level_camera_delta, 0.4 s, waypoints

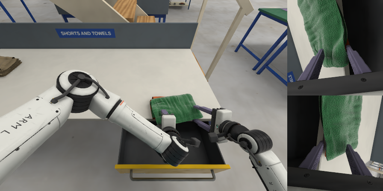R 269 514 318, -24 61 75, 0 -78 63, 61. L 99 516 294, 5 64 76, 0 77 -64, 61. Base. Head 0 49. Camera 1356, 0 76 65, 100 0 0

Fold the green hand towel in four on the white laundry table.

R500486502500500500478 L500481496500500500478 B500500500
